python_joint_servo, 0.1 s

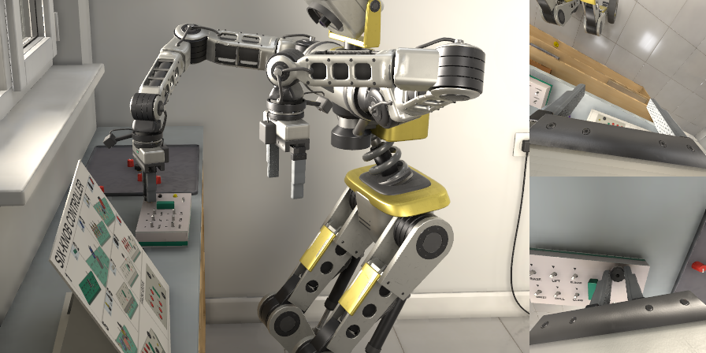R joints 99 28 -115 89 -82 70 56, 481 -131 58, 0 0 -100, 4 -100 0, 23. L joints -14 113 26 126 114 -85 43, 321 312 222, 0 0 -100, 0 100 0, 110. Torso joints 316. Base. Camera 830 1588 710, -33 -89 -33, -94 34 1
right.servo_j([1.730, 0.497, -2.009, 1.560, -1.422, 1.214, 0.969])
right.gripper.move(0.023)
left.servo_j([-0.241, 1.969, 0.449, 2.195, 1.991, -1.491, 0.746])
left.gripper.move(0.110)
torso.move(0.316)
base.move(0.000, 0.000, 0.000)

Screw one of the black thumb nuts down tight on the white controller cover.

right.servo_j([1.738, 0.489, -2.021, 1.553, -1.411, 1.208, 1.443])
right.gripper.move(0.000)
left.servo_j([-0.241, 1.970, 0.449, 2.194, 1.992, -1.491, 0.746])
